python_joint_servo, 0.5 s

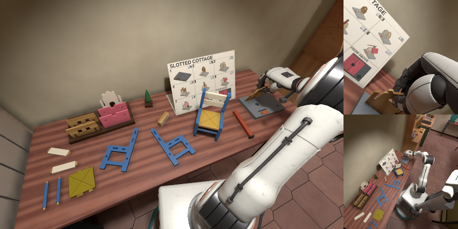R joints 54 28 96 63 58 -139, 611 -422 155, 41 -7 -91, 89 24 39, 1, tips 21 54 176, 33 76 178, 8 76 178, -15 61 80, -31 60 72. Torso joints 485. Base. Camera 16 147 726, 63 -6 -78, -10 -99 0
arm.servo_j([0.943, 0.497, 1.683, 1.097, 1.020, -2.426])
arm.gripper.move(0.001)
arm.move_thumb(0.021, 0.054, 0.176)
arm.move_index(0.033, 0.076, 0.178)
arm.move_middle(0.008, 0.076, 0.178)
arm.move_ring(-0.015, 0.061, 0.080)
arm.move_little(-0.031, 0.060, 0.072)
torso.move(0.485)
base.move(0.000, 0.000, 0.000)

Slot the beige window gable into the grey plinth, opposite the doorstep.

arm.servo_j([0.900, 0.523, 1.590, 0.949, 0.985, -2.234])
arm.gripper.move(0.000)
arm.move_thumb(0.022, 0.069, 0.172)
arm.move_index(0.032, 0.069, 0.175)
arm.move_middle(0.008, 0.070, 0.175)
arm.move_ring(-0.014, 0.061, 0.079)
